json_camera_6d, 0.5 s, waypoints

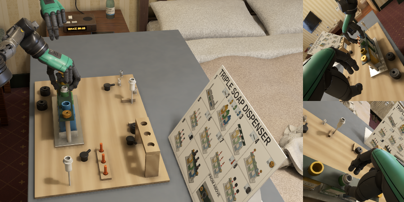R -279 -50 1384, -1 84 54, 100 -2 5, 30, tips 14 24 125, 24 69 125, 6 70 125, -10 40 66, -21 39 59. L -352 -236 1555, 14 93 34, -36 -27 89, 28, tips 15 -25 124, 24 -68 125, 7 -68 125, -10 -40 66, -21 -39 60. Base. Camera 902, 4 -82 -56
{"right": {"position": [-0.279, -0.050, 1.384], "rotation": [-0.057, -0.540, 0.840, 0.998, -0.020, 0.055], "gripper": 0.030, "thumb": [0.014, 0.024, 0.125], "index": [0.024, 0.069, 0.125], "middle": [0.006, 0.070, 0.125], "ring": [-0.010, 0.040, 0.066], "little": [-0.021, 0.039, 0.059]}, "left": {"position": [-0.352, -0.236, 1.555], "rotation": [-0.921, 0.250, -0.299, -0.363, -0.270, 0.892], "gripper": 0.028, "thumb": [0.015, -0.025, 0.124], "index": [0.024, -0.068, 0.125], "middle": [0.007, -0.068, 0.125], "ring": [-0.010, -0.040, 0.066], "little": [-0.021, -0.039, 0.060]}, "base": [0.000, 0.000, 0.000]}

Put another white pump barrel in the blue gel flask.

{"right": {"position": [-0.247, 0.048, 1.233], "rotation": [-0.543, -0.482, 0.688, 0.840, -0.324, 0.436], "gripper": 0.032, "thumb": [0.015, 0.023, 0.125], "index": [0.024, 0.070, 0.125], "middle": [0.006, 0.070, 0.125], "ring": [-0.010, 0.041, 0.065], "little": [-0.021, 0.039, 0.059]}, "left": {"position": [-0.352, -0.236, 1.554], "rotation": [-0.921, 0.250, -0.299, -0.363, -0.271, 0.892], "gripper": 0.028, "thumb": [0.015, -0.025, 0.124], "index": [0.024, -0.068, 0.125], "middle": [0.007, -0.068, 0.125], "ring": [-0.010, -0.040, 0.066], "little": [-0.021, -0.039, 0.060]}, "base": [0.000, 0.000, 0.000]}
